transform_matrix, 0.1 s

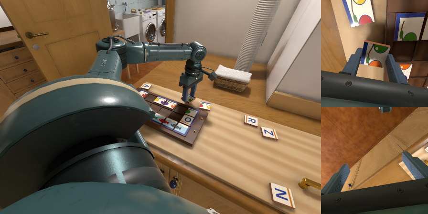R 292 -287 1223, 0 0 -100, 0 100 0, 110. L 458 470 967, 0 0 -100, -97 -24 -1, 49. Base. Head 60 41. Camera 72 73 1370, 38 65 -66, 86 -50 0
right matrix: -1.000 0.000 -0.001 0.292 0.000 1.000 0.000 -0.287 0.001 0.000 -1.000 1.223; gripper: 0.110
left matrix: 0.243 -0.970 0.004 0.458 -0.970 -0.243 0.004 0.470 -0.003 -0.005 -1.000 0.967; gripper: 0.049
base: 0.000 0.000 0.000
head: 1.043 0.719

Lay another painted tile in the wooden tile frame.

right matrix: -1.000 0.000 0.000 0.291 0.000 1.000 0.000 -0.287 0.000 0.000 -1.000 1.223
left matrix: 0.463 -0.886 -0.008 0.404 -0.886 -0.463 0.001 0.447 -0.005 0.007 -1.000 0.964; gripper: 0.042
head: 1.041 0.719
